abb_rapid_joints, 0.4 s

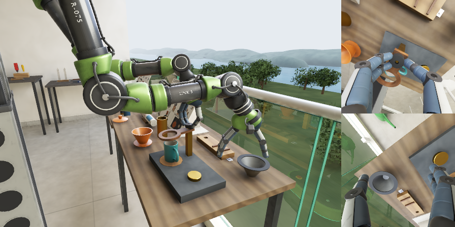R joints 20 4 92 -16 -59 -154, 518 -411 139, 0 1 -100, -74 68 1, 126, tips 0 -75 146, 12 74 146, -12 74 146. L joints -41 25 71 23 -71 134, 494 -172 176, -1 12 -99, 11 -99 -12, 23, tips 0 20 145, 12 -20 147, -12 -20 146. Torso joints 817. Base. Camera -18 -744 471, 56 77 -31, 80 -59 -1
T_ROB_R: MoveAbsJ [20.4,4.2,91.5,-16.1,-59.1,-153.9], vmax, fine, tool0;
T_ROB_R: g_MoveTo 126.1;
T_ROB_R: Set_thumb [0.0,-75.2,145.7];
T_ROB_R: Set_index [11.5,73.9,146.2];
T_ROB_R: Set_middle [-11.5,73.6,146.3];
T_ROB_L: MoveAbsJ [-40.7,24.7,70.6,22.8,-70.9,134.3], vmax, fine, tool0;
T_ROB_L: g_MoveTo 23.1;
T_ROB_L: Set_thumb [0.0,20.2,145.1];
T_ROB_L: Set_index [11.5,-20.1,147.1];
T_ROB_L: Set_middle [-11.5,-19.9,146.4];
Set_torso [816.6];
Set_base [0.0,0.0,0.0];

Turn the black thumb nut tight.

T_ROB_R: Set_thumb [0.0,-74.5,145.8];
T_ROB_R: Set_index [11.5,74.0,146.1];
T_ROB_R: Set_middle [-11.5,72.9,146.4];
T_ROB_L: MoveAbsJ [-39.1,33.1,56.9,33.0,-97.9,77.7], vmax, fine, tool0;
T_ROB_L: g_MoveTo 7.5;
T_ROB_L: Set_thumb [0.0,6.1,140.1];
T_ROB_L: Set_index [11.5,-6.0,142.1];
T_ROB_L: Set_middle [-11.5,-9.7,142.4];
Set_base [-0.2,-0.1,0.0];
